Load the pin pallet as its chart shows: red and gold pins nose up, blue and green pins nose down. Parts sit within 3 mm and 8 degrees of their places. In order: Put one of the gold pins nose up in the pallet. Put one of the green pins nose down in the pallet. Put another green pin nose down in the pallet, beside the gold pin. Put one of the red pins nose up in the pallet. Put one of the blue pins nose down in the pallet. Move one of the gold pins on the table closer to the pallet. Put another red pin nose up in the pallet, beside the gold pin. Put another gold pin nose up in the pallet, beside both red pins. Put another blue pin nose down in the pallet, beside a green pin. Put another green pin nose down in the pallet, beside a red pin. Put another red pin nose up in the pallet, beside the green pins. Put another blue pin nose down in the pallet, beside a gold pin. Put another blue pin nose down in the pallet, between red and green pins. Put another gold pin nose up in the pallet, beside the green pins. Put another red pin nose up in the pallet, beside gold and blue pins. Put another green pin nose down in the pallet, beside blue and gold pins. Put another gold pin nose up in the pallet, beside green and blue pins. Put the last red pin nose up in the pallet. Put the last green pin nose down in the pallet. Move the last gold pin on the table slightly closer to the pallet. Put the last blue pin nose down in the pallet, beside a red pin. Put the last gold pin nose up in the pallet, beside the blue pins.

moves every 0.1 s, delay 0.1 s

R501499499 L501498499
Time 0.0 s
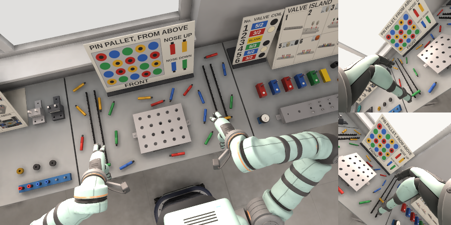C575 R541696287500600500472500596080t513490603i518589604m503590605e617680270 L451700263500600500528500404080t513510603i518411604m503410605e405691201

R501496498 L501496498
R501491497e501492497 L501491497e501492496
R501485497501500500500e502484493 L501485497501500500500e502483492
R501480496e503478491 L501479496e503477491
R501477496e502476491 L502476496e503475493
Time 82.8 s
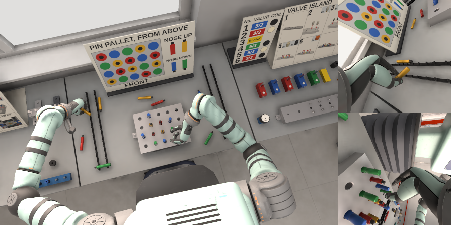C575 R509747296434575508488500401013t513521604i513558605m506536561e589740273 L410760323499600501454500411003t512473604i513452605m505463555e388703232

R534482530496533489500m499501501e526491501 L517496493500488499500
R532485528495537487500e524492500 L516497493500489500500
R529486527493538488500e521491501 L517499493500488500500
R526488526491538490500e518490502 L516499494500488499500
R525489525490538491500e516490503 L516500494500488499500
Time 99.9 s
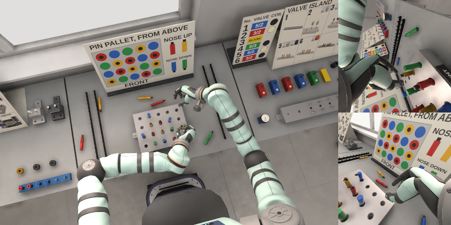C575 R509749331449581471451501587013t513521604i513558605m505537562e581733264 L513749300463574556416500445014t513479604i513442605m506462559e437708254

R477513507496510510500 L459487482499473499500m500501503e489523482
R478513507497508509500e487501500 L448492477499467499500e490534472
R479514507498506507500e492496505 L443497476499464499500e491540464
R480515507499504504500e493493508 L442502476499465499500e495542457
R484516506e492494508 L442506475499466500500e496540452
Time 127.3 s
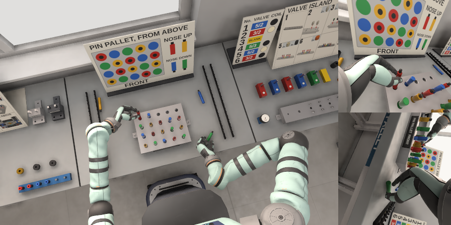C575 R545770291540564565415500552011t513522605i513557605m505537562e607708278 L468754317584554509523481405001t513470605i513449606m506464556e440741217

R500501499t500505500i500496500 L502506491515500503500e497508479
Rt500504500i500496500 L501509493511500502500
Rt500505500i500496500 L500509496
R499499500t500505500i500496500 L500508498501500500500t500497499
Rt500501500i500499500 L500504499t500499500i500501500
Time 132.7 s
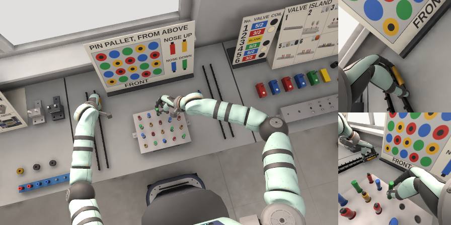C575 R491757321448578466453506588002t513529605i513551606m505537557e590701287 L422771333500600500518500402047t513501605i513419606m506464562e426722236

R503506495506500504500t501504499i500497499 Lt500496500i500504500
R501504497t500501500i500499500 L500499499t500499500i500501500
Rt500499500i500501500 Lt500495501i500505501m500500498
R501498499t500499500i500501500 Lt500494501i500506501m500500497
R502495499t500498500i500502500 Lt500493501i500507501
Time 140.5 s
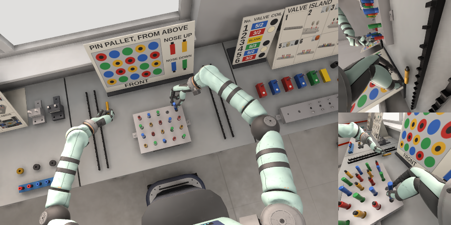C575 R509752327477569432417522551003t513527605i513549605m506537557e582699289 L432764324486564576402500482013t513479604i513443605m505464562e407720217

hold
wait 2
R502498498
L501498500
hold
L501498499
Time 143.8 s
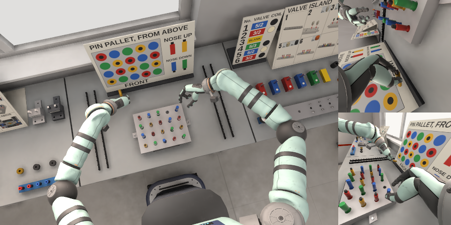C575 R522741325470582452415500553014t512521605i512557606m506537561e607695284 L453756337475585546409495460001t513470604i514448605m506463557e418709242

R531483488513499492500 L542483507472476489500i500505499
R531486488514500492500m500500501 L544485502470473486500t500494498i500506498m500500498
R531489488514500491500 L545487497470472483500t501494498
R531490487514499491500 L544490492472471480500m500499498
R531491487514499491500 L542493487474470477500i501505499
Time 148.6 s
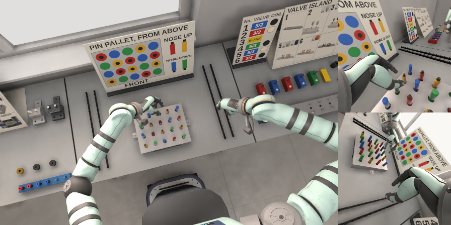C575 R556733315500600500415500552014t512521605i512557606m505537562e636673265 L489746319557581483472500404014t513479605i513442606m506463559e419715238

L453477474503505509500m500500502
L452479474503505511500
L452481474504505512500
L453482474504506512500m500500501
L458484477504506511500
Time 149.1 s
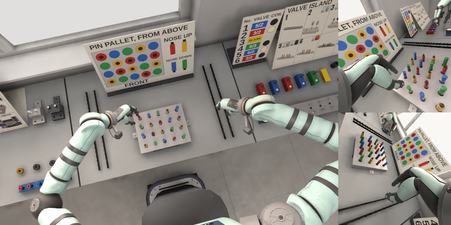C575 R555733314500600500415500552014t512521605i512557606m505537562e636673265 L463735305538591486464501407014t513479605i513443606m506463561e400703225

L465487480503505510500
L474491485502504507500
L482494490501503505500
L489496494501501503500
L495497497
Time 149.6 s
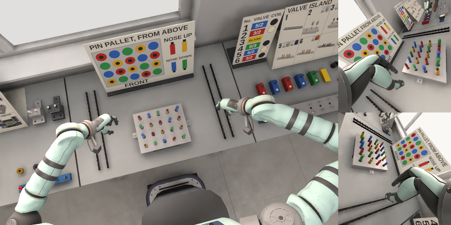C575 R555733314500600500415500552014t512521605i512557606m505537562e636673265 L447731297524596489458500409014t513479605i513443606m505463562e393697216

L498498498500501501500
hold
L500498499500500500500
hold
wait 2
L501499499
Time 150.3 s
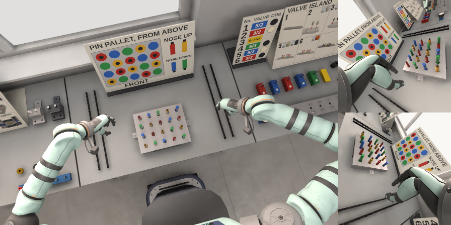C575 R555733314500600500415500552014t512521605i512557606m505537562e636673265 L446730297523597489457500410014t513479605i513443606m505463562e393696216

hold
hold
hold
hold
hold
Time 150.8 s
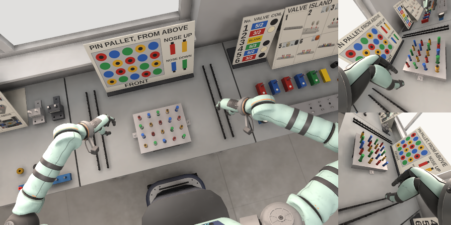C575 R555733314500600500415500552014t512521605i512557606m505537562e636673265 L447731297523597489457500410014t513479605i513443606m505463562e393697216

hold
hold
hold
hold
hold
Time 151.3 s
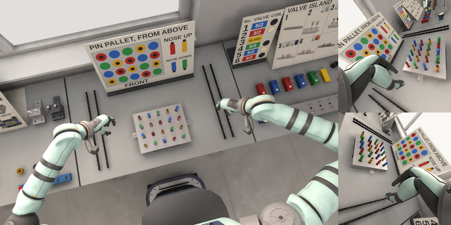C575 R555733314500600500415500552014t512521605i512557606m505537562e636673265 L447731297523597489457500410014t513479605i513443606m505463562e393697216

done
